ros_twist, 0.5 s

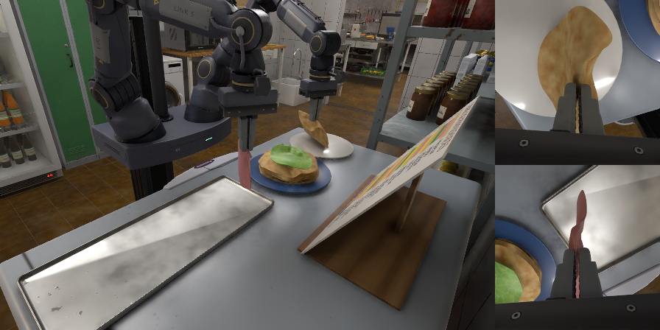R 557 -159 152, 0 1 -100, -47 -88 -1, 3. L 501 237 110, 0 0 -100, -43 -90 0, 3. Base. Camera 920 -577 402, -57 67 -48, 75 66 4

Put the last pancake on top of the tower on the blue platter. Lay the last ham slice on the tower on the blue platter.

right_twist: {linear: {x: -0.018, y: 0.211, z: -0.002}, angular: {x: -0.02, y: 0.00, z: 0.53}}
right_gripper: {position: 0.006}
left_twist: {linear: {x: 0.000, y: 0.006, z: 0.115}, angular: {x: 0.00, y: 0.00, z: 0.64}}
left_gripper: {position: 0.004}
cmd_vel: {linear: {x: 0.000, y: 0.000}, angular: {z: 0.000}}
